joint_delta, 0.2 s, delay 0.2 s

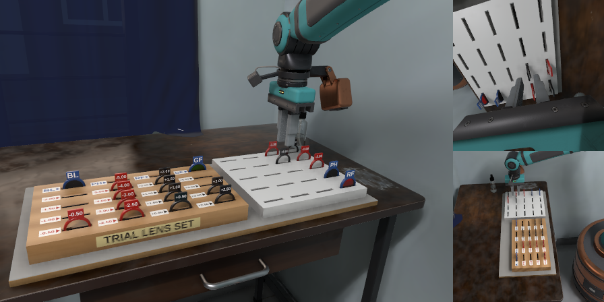R joints 10 7 104 0 69 79, 701 -117 91, 0 0 -100, 100 1 0, 22. Camera 68 317 338, 85 -39 -35, -40 -92 4

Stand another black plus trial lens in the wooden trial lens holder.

R499503507499490502500
